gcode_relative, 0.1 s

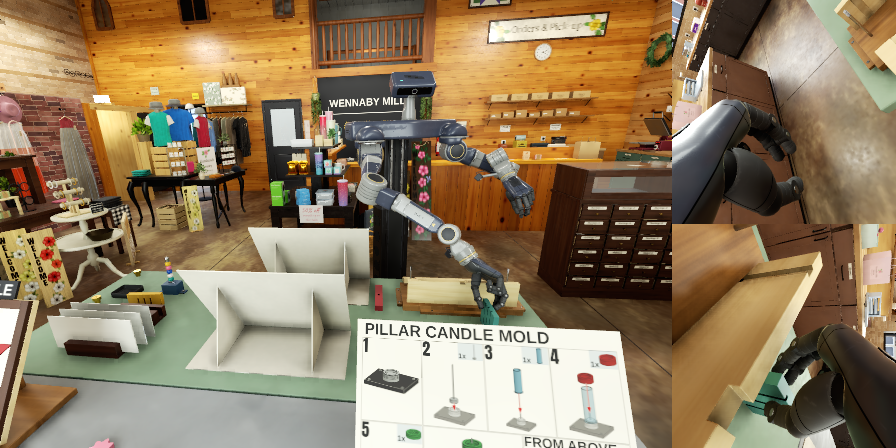R 698 -96 921, 51 -29 -81, 41 91 -7, 24, tips 15 27 125, 24 66 125, 6 66 126, -10 41 62, -22 40 56. L 438 271 1098, 10 32 -94, -95 30 0, 24, tips 15 -27 124, 24 -66 125, 6 -66 125, -10 -40 66, -21 -39 60. Base. Camera 1339 -761 1446, -91 28 -30, 31 95 -3

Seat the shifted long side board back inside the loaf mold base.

T1 G91 G1 X-0.3 Y0.2 Z6.6 A0.0 B0.0 C0.0 S24.3
T1 M100 (ring) 0.0 -0.1 1.4
T2 G91 G1 X0.4 Y-6.2 Z-3.9 A-0.4 B-0.4 C-0.2 S24.5
